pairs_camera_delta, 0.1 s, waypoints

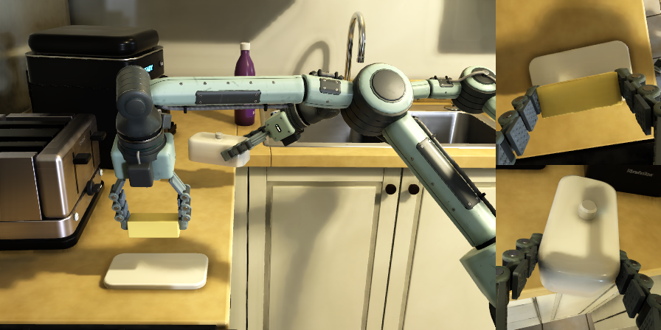R -29 -39 1185, -80 40 45, 33 -34 88, 74. L -153 89 828, -1 75 66, 100 0 2, 81. Camera 1403, 1 -93 -36

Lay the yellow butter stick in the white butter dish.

R: position x=+0 y=+0 z=-1 rotation rx=+0.2 ry=+0.1 rz=+0.0 grip=-9 | L: position x=+0 y=+3 z=-7 rotation rx=-0.3 ry=+0.3 rz=+0.1 grip=-5
